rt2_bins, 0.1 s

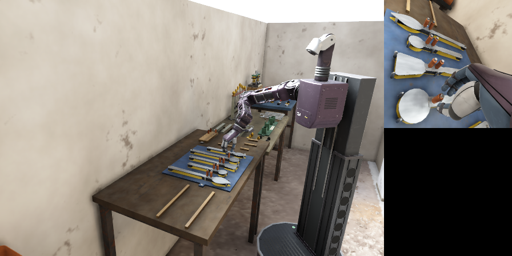R 450 -132 888, 0 0 -100, 98 19 0, 20, tips 12 24 104, 20 57 105, 5 56 105, -9 35 50, -19 35 45. Base. Camera 922 1104 1462, -20 -93 -32, -98 20 1

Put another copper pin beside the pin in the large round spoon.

0 128 115 132 128 128 128 192 128 128 128 128 128 128 128 128 128 128 128 129 128 128 129 128 128 128
